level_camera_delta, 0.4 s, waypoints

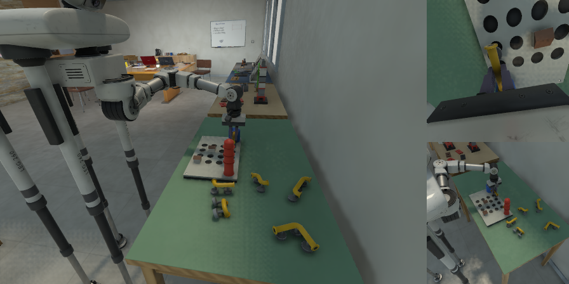R 87 451 879, 0 100 1, -99 0 17, 15. Base. Camera 538, -2 47 88, 100 3 0

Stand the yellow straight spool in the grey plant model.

R500505499500500500485
